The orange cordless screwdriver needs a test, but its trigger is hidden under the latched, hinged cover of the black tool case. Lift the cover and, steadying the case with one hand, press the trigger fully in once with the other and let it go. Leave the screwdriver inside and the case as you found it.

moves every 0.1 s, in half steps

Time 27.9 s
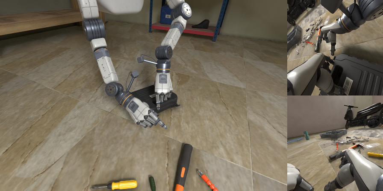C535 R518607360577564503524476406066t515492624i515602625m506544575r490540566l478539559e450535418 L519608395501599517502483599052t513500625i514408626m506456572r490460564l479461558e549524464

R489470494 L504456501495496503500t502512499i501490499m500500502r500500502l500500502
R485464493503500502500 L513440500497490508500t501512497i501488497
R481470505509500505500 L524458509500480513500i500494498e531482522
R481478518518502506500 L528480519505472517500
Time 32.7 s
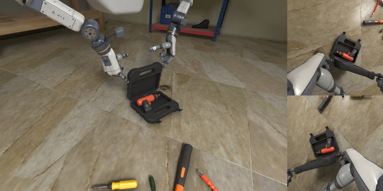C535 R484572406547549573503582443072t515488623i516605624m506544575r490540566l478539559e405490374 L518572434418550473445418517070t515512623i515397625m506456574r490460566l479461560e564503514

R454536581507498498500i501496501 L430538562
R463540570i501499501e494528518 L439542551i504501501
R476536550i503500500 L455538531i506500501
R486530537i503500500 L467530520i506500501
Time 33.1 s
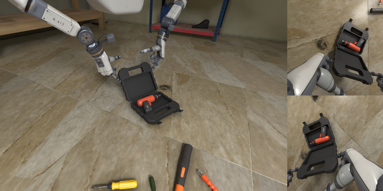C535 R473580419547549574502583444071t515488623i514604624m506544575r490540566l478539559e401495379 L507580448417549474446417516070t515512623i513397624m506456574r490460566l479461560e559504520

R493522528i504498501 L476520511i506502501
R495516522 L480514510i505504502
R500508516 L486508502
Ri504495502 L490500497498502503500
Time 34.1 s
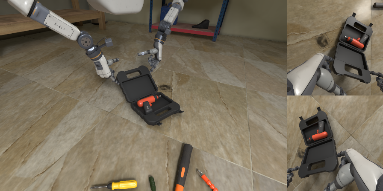C535 R470586423547549574502583444072t515488623i516605624m506544575r490540566l478539559e401497381 L504585452417549474447417516072t515512623i516392623m506456574r490460566l479461560e557506521

Ri503486504
Ri503486504
Li503510504
Ri502487503
hold
Li503511504
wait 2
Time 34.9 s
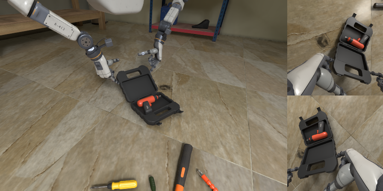C535 R470586423547549573502583444071t515488623i515603624m506544575r490540566l478539559e401497381 L504585452417549474446417516071t515512623i516395624m506456574r490460566l479461560e557506521

hold
hold
Li502509503
hold
hold
hold
Li503508503
hold
hold
hold
hold
Li503508503
Li503507503
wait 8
Li504506502
hold
hold
hold
hold
hold
Li503505502
hold
Li503504502
hold
R508496509 L491496495
R502494504 L503494502
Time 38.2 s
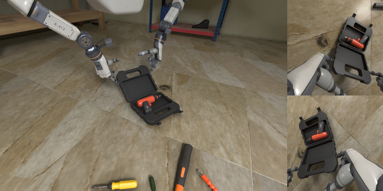C535 R470586423547549574502583444071t515488623i515603624m506544575r490540566l478539559e401497381 L504585452417549474447417516072t515512623i515394623m506456574r490460566l479461560e557505521

R495492496 L518492504
R490502477501494493500 L536504480502502501500
R492516458497490488500 L551518451504502498500
R505532442492488484500i499504499 L551524426507500495500i499498499
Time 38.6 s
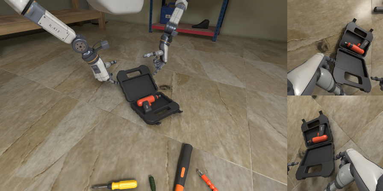C535 R469586418546547575508582444065t515488623i518592627m506544575r490540566l478539559e401495379 L511586447416549475447417516069t515512623i518399626m506456574r490460566l479461560e560505517

R518544435488488480500i498511497 L542526411508500496500i497496498e503546431
R522548433488486480500i498512497 L523522403i497495498e498550422
R524548435489486481500i499508498 L506516398502500497500
R527542440491488483500 L494512398
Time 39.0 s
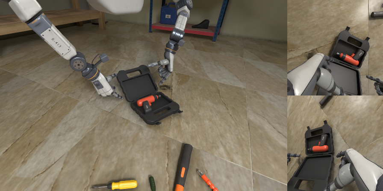C535 R474597403545546577528574439072t515487623i516605624m506544575r490540566l478539559e413498373 L516591424417552478445418513072t515512623i515394624m506456574r490460566l479461560e559516501

R530540450491490485500 L491512396
R532536459493494492500 L485520409
R533532468498496496500 L479528427
R537528473498498499500 L474540452
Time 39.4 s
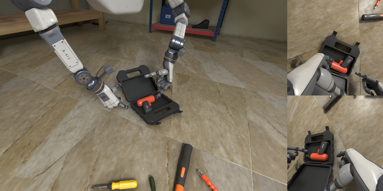C535 R481605394544545577536570439072t515487623i516605624m506544575r490540566l478539559e425504372 L512596406417552478445418513072t515512623i515394624m506456574r490460566l479461560e553524484

R536524477 L473546473
R528518484 L477542487500498500500
R519512489 L483530492
L492516497
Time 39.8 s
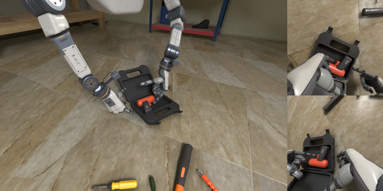C535 R486608391544546577535570438072t515487623i516605624m506544575r490540566l478539559e433507372 L508604403417552477445417512072t515512623i515394624m506456574r490460566l479461560e547528478

R503502500498500499500
hold
hold
hold
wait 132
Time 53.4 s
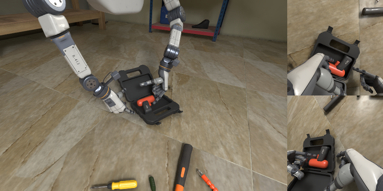C535 R486608391544546577536570438072t515487623i516605624m506544575r490540566l478539559e433508373 L508604403418552477445418512072t515512623i515394624m506456574r490460566l479461560e546528478

R502502507 L491500498
R502502514 L481500498
R503502515 L478502495
R503502510 L479502494
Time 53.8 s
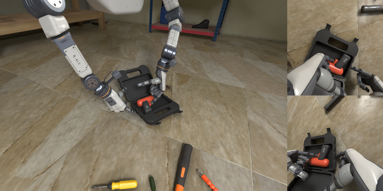C535 R487609394544546577536570438072t515487623i516605624m506544575r490540566l478539559e432508373 L505604402418552477445418512072t515512623i515394623m506456574r490460566l479461560e545529477

R502502507 L481500492
L482500491e494500488
L483500489i500501501e496500486
R502500501 L483500489
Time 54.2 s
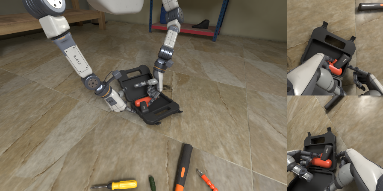C535 R487609394544546577535570437072t515487623i515606624m506544575r490540566l478539559e432509373 L501604400418552477444418512072t515512623i514393623m506456574r490460566l479461560e543529475

R503500502 L481500488i501502501
L480500487
R505500504 L481500488i502501501
R506500505 L479498488
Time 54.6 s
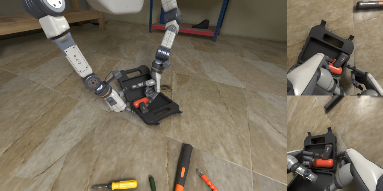C535 R487609394544547576535569437072t515487623i514605624m506544575r490540566l478539559e432509373 L499604399418553477444418511072t515512623i513392623m506456574r490460566l479461560e541530473

R507500508 L476498486
R508500509 L472500483i504505503
L470500484i506507504
R510498510i503500500 L468500485i507509505
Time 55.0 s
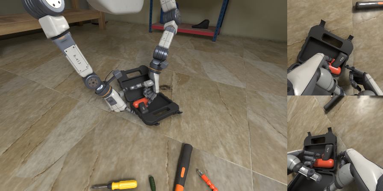C535 R487609394545548575534569436073t515487623i512606623m506544575r490540566l478539559e432509374 L497604397420556477441420510074t515512623i511389621m506456574r490460566l479461560e539530471

R510498510504498498500i504500500 L469498488i508510505
R511498511i505498501 Li509513506
Ri506497502 Li508515507
Ri507495502 L477494490i508517507
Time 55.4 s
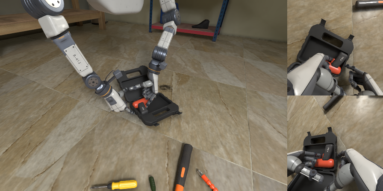C535 R487609394545549575533569436073t515488623i512608622m506544575r490540566l478539559e431508373 L496605397420556477441420509075t515512623i514387621m506456574r490460566l479461560e538531470

Ri507493503 Li507518507
Ri508491503 Li507520507
Ri508489504 Li507520507
Ri508487505 Li506521507
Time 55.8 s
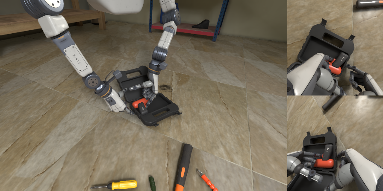C535 R487609393545549575532569435073t515488623i513607622m506544575r490540566l478539559e431508373 L496605397420556477441420509074t515512623i515389622m506456574r490460566l479461560e538531470

Ri508486505 Li506522507
Ri508485505 Li505522507
Ri508486504 Li505522507
Li505523506
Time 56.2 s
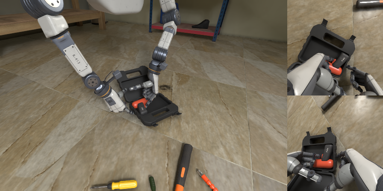C535 R486610393545550574531569435071t515488623i514604624m506544575r490540566l478539559e431508373 L496606397420556477441420509073t515512623i516392623m506456574r490460566l479461560e538531470

hold
Li504522506
Ri509488503
Li503518504
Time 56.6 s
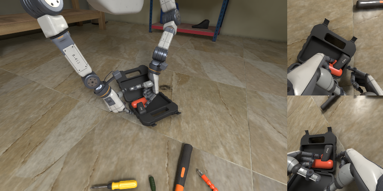C535 R486610393545550574530570435071t515488623i514603624m506544575r490540566l478539559e431508373 L497606397420556477441420509070t515512623i516396625m506456574r490460566l479461560e538530470

Ri510489503
Li503518504
hold
Ri510488504
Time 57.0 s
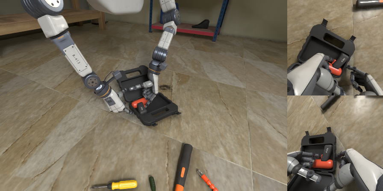C535 R486610393545550574530570435071t515488623i514603624m506544575r490540566l478539559e431508373 L496606397420556477441420509072t515512623i515393623m506456574r490460566l479461560e538531470

hold
hold
Li504522506
Li505523506
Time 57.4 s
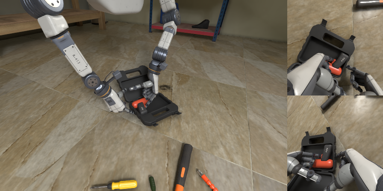C535 R486610393545550574530570435071t515488623i516604624m506544575r490540566l478539559e431508373 L496606397420556477441420509073t515512623i515392623m506456574r490460566l479461560e538531470

Li505524506
hold
Li505524506
hold
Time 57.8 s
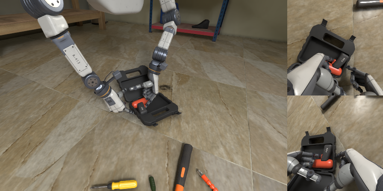C535 R486610393545550574530570435071t515488623i516603624m506544575r490540566l478539559e431508373 L496606397420556477441420509072t515512623i515393623m506456574r490460566l479461560e538531470

Li505525506
hold
hold
hold
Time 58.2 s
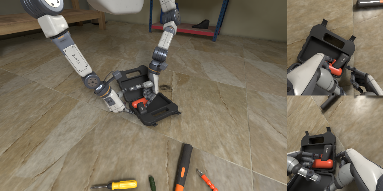C535 R486610393545550574530570435071t515488623i515603625m506544575r490540566l478539559e431508373 L497606397420556477441420509072t515512623i515393623m506456574r490460566l479461560e538531470

L471490485i504525506
R524492519 L468490482
L464488482
R527492521 L462488480
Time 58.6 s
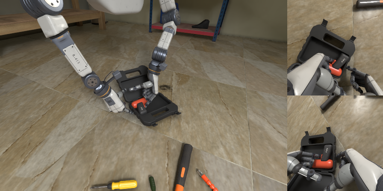C535 R486610393545550574530570435071t515488623i515603625m506544575r490540566l478539559e431508373 L496606396421557477440420508071t515512623i514394624m506456574r490460566l479461560e538531470

Li505524506
L464488484
hold
Li506524506
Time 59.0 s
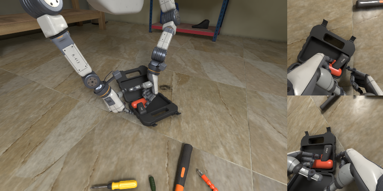C535 R486610393545551574529570434071t515488623i515602625m506544575r490540566l478539559e430508373 L496606396421557477440421508071t515512623i514394624m506456574r490460566l479461560e537531469

hold
hold
Li507525506
hold
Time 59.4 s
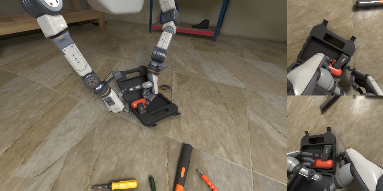C535 R485610393545551574529570434070t515488623i515602625m506544575r490540566l478539559e430508373 L496606396421557477440421508071t515512623i515395624m506456574r490460566l479461560e537531469

hold
hold
hold
hold
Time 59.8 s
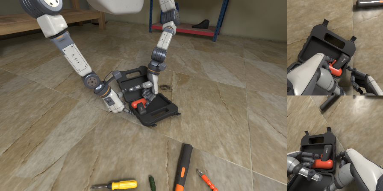C535 R485610392545551574529570434070t515488623i515602625m506544575r490540566l478539559e430508373 L496606396421557477440421508071t515512623i516395624m506456574r490460566l479461560e537531469

hold
Li505525505
hold
Li505524505
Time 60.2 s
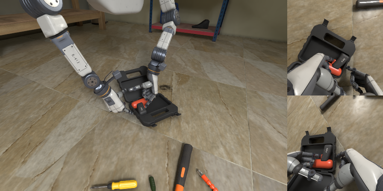C535 R486610393545551574529570434071t515488623i515602625m506544575r490540566l478539559e430508373 L496606396421557477440420508072t515512623i515393623m506456574r490460566l479461560e537531469

hold
Li505527506
hold
hold
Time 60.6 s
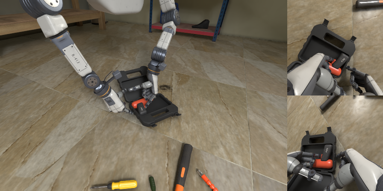C535 R486610393545551574529570434071t515488623i515602625m506544575r490540566l478539559e430508373 L496606396421557477440421508072t515512623i515392623m506456574r490460566l479461560e537531469

Li505528506
Li505529506
hold
Li505530506
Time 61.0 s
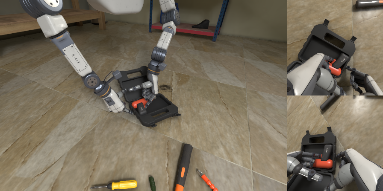C535 R486610393545551574529570434070t515488623i515602625m506544575r490540566l478539559e430508373 L496606396421557477440421508072t515512623i516392623m506456574r490460566l479461560e537531469

L466488486
hold
Li505531506
hold
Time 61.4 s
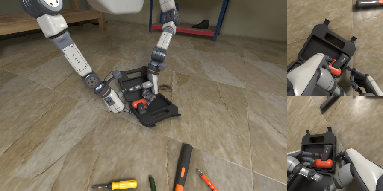C535 R486610393545551574529570434070t515488623i515602625m506544575r490540566l478539559e430508373 L496606396421557477440421508072t515512623i516392623m506456574r490460566l479461560e537531469

Li505532506
hold
Li504533506
hold
